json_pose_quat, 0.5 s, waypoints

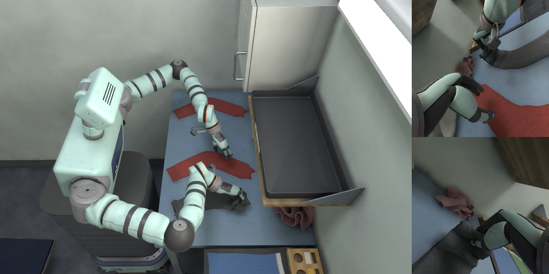R 595 -123 67, 39 -16 -91, 83 -36 42, 1, tips 14 30 105, 18 45 106, 4 44 106. L 530 86 92, 0 1 -100, -72 69 0, 43, tips 13 -12 105, 17 -67 105, 3 -67 105. Base. Camera 485 -621 1072, -2 63 -77, 100 0 -2
{"right": {"position": [0.595, -0.123, 0.067], "rotation": [0.179, 0.814, 0.538, 0.122], "gripper": 0.001, "thumb": [0.014, 0.030, 0.105], "index": [0.018, 0.045, 0.106], "middle": [0.004, 0.044, 0.106]}, "left": {"position": [0.530, 0.086, 0.092], "rotation": [0.002, -0.393, 0.920, 0.002], "gripper": 0.043, "thumb": [0.013, -0.012, 0.105], "index": [0.017, -0.067, 0.105], "middle": [0.003, -0.067, 0.105]}, "base": [0.000, 0.000, 0.000]}

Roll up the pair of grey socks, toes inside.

{"right": {"position": [0.575, -0.112, 0.057], "rotation": [0.254, 0.789, 0.532, 0.172], "gripper": 0.000, "thumb": [0.018, 0.068, 0.083], "index": [0.015, 0.018, 0.091], "middle": [0.004, 0.031, 0.098]}, "left": {"position": [0.529, 0.086, 0.092], "rotation": [0.002, -0.397, 0.918, 0.003]}, "base": [0.000, -0.001, 0.000]}
